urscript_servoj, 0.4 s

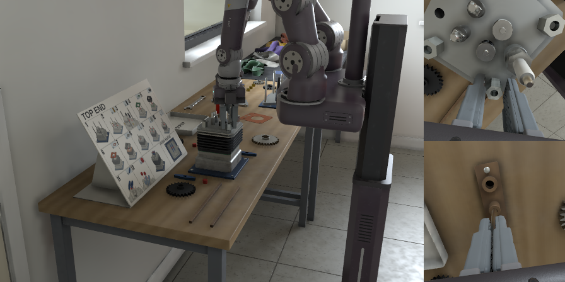R joints 14 40 27 97 1 16 -104, 421 -276 93, 0 1 -100, -100 1 0, 6. L joints -21 15 29 126 -2 10 139, 299 98 172, -1 1 -100, -89 -45 0, 25. Torso joints 842. Base. Camera -159 1514 694, 32 -88 -36, -94 -34 0
servoj([0.2400, 0.6981, 0.4682, 1.6935, 0.0174, 0.2861, -1.8218]) # right
rq_move(239) # right
servoj([-0.3668, 0.2687, 0.5068, 2.2059, -0.0265, 0.1669, 2.4312]) # left
rq_move(188) # left
set_torso([0.842])
set_base([0.000, 0.000, 0.0000])

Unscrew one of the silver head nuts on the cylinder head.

servoj([0.2406, 0.7031, 0.4700, 1.6904, 0.0173, 0.2804, -1.8221]) # right
rq_move(255) # right
servoj([-0.3631, 0.2711, 0.5049, 2.2039, -0.0087, 0.1698, 1.4859]) # left
set_base([0.000, 0.000, 0.0001])
